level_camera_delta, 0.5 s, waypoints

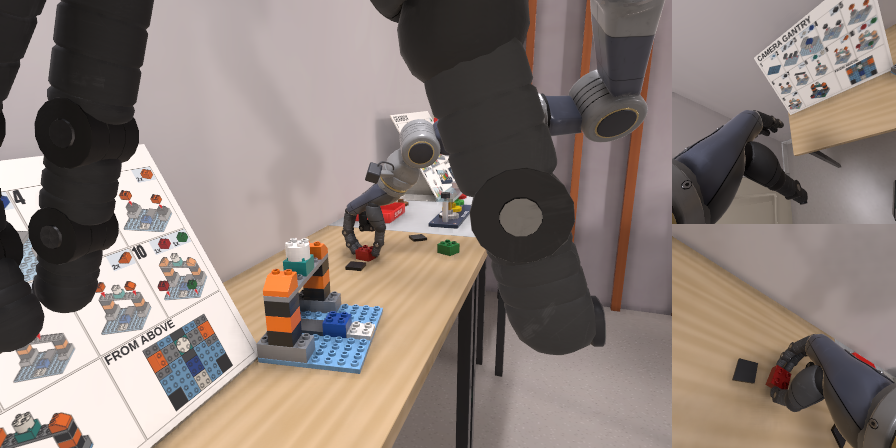R 45 275 832, 0 100 0, -77 0 64, 30, tips 15 24 124, 24 68 125, 6 69 125, -10 40 66, -21 38 59. L -18 37 90, 0 100 0, 98 0 -21, 96, tips 15 12 123, 21 -106 124, 4 -106 125, -13 -107 122, -28 -104 102. Base. Camera 296, -1 26 97, 100 5 0

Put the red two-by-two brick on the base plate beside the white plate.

R504467485500499500481t503533488i498484495m500485494r500500497l501500497 L500500500 B500500500
